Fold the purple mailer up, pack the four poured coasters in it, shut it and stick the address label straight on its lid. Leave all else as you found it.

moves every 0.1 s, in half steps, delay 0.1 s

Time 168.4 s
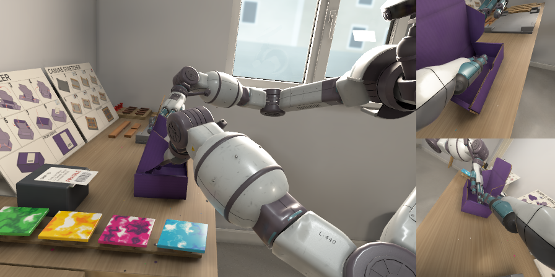C516 R474578516493598481466480408035t573628592i536676621m506689626e581549599 L491593447526595515571492430035t572372592i538323620m506310625e567575340

Ri505502497
Ri504502497
R496502495500498500500
hold
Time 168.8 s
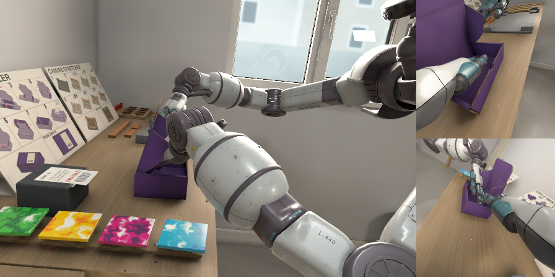C516 R474578516493598480466479408035t573628592i538678619m506689626e582549599 L491593447526595515571492430035t572372592i538323620m506310626e567574340

R495504497
Ri503501499
hold
R502504497i502500500
R521504495500502500500 Lm486533525
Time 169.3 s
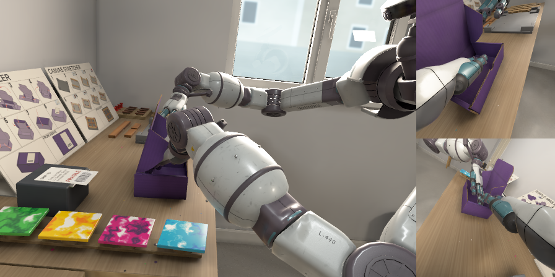C516 R474578516493598480467479408036t573628592i539678619m506689626e581550599 L491593447526595515571492430035t572372592i538323620m506310626e567574340

R538504490500506500500
R547506484500508500500i501501499
R544504472500508500500e532488524
R529500454501510498500i499500500
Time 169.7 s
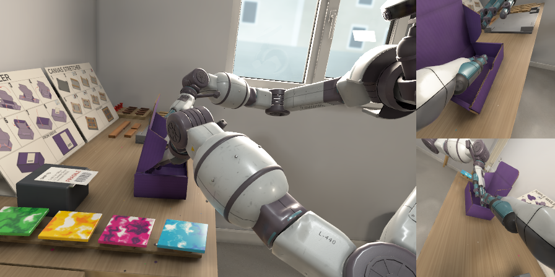C516 R482578514492598480462479410035t573628592i540678619m505689626e588549604 L491593447526595515571492430035t572372592i538323620m506310626e567575340

R511494442501512498500i498499501m503501499 Lm486532525
R490490440500514500500m503502498
R475490449500516500500
R462492459500516500500m502502498
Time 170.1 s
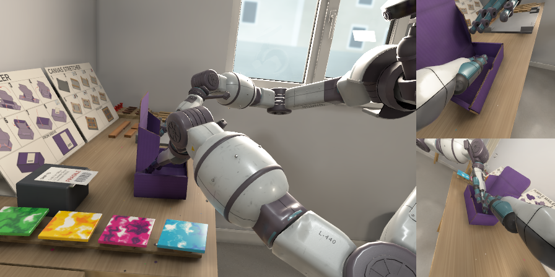C516 R485576502490598482452479415035t573628592i538678619m506689627e586548603 L491593447526595515571492430035t572372592i538323620m506310625e567574340

R455496467500514500500m501502497 Lm487533526
R449502479m500502497
R452508489m499502497
R469508496m498501498
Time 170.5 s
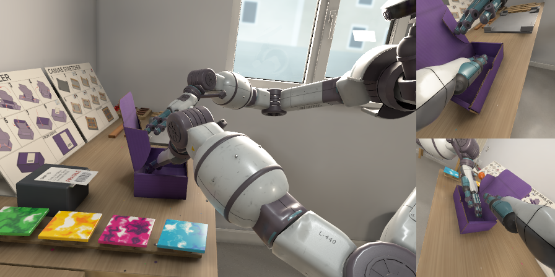C516 R478575497489598483445480419035t573628592i538677619m509690626e580549598 L491593447526595515571492430035t572372592i538323620m506310625e567574340

Rm497501499
hold
R503502502m497500500
R529496510504502498500m497499501
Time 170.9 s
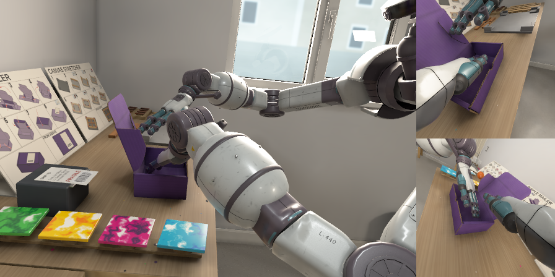C516 R474575496488598483446479419036t573628592i538678619m508691624e578550597 L491593447526595515571492430035t572372592i538323620m506310625e567574340

R554490517505502496500m497499501e536476537
R567486515504502491500e537472538
R570482507503504485500e532474532 Lm487533526
R570476497500508478500m500500501e523476523
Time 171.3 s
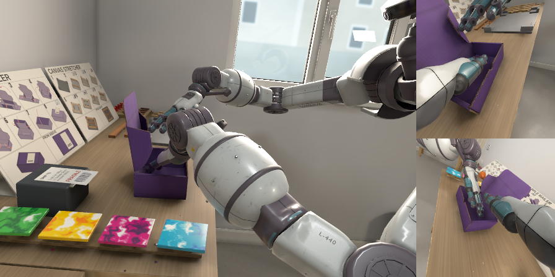C516 R485572499490598485444482419036t573628592i538677619m505690625e585546603 L491593447526595515571492430035t572372592i538323620m506310625e567575340

R559476495499510477500e515478517
R532488495499506484500m501499501
Rm502500500 Lm487534526
Rm501500499
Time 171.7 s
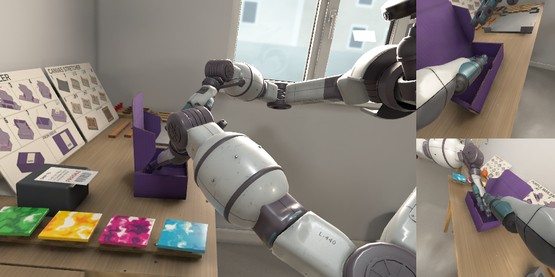C516 R499567499501599485438489422035t573628592i538678619m505690626e589542607 L491593447526595515571492430035t572372592i538323620m506310625e567575340

hold
hold
hold
R493506500
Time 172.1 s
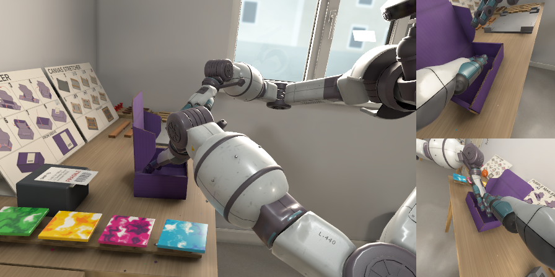C516 R499567499502599485438490422035t573628592i538678619m506690625e588542607 L491593447526595515571492430035t572372592i538323620m506310625e567575340

R491506499
R491506499
hold
hold
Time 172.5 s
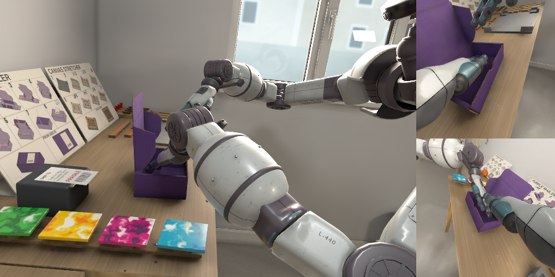C516 R498568499502599485438490422035t573628592i538678619m506690625e588542606 L491593447526595515571492430035t572372592i538323620m506310625e567575340

R516490523495502507500 L498502499m488534526
R533474547490502515500 L494464505
R531460560486502520500 L497448508
R520454560485504521500 L504450501m492519512
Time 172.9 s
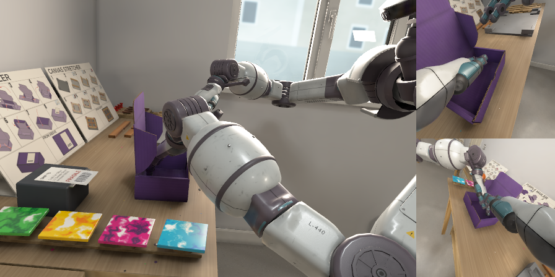C516 R502564505495598481438482423035t573628592i538678619m506690625e596540612 L490586448531594512571486430025t572372592i538323620m497329643e563572342

R504450554486504520500 L519436484m499508504e472456498
R495448550489506519500 L532418468m505481487
R492444548490508518500 L535422446497504498500m509473480
R489446544490508515500 L532436425499510502500m509477482
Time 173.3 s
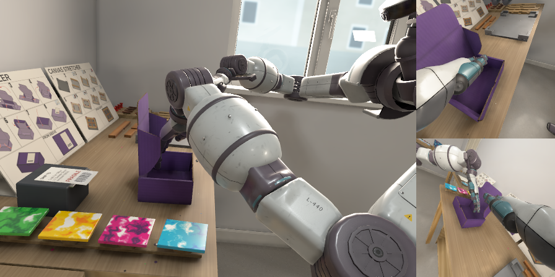C516 R501552516479594473439466428035t573628592i538678619m506690625e612532620 L495572443536593508570479432025t572372592i538323620m497330643e558564341

R491468528493504510500 L525452408501518506500m508486488
R494490508 L519466399502526508500m505493493
L516478399503532509500
L514484403504534512500
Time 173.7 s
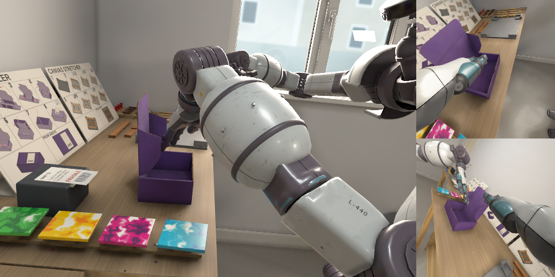C516 R500546521473591469440459431035t573628592i538678619m506690625e618528622 L500562424531595504560483422034t572372592i538323620m506311628e565559329

L511492410503534514500m500501500
L506498417503534514500m500501500
L501508425504534512500m500496494
R500502500 L496514432504534512500
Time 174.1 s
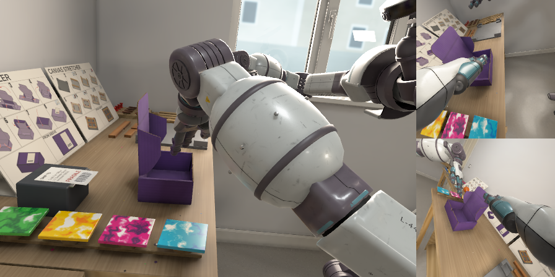C516 R500546521473591469440459431035t573628592i538678619m506690625e618528622 L501561405521598500540491409032t572372592i538323620m507317634e574556318

L493520437503534514500
L492524441503534514500
L489528446503534514500
L487532452503532514500m500501500
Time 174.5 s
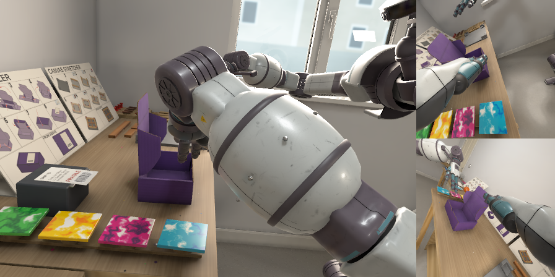C516 R500546521473591469440459431035t573628592i538678619m506690625e618528622 L499565392511599499516497401033t572372592i538323620m507314631e580556314

L483538457503532514500m500496495
L483538464503532514500
L489526478502520508500
hold
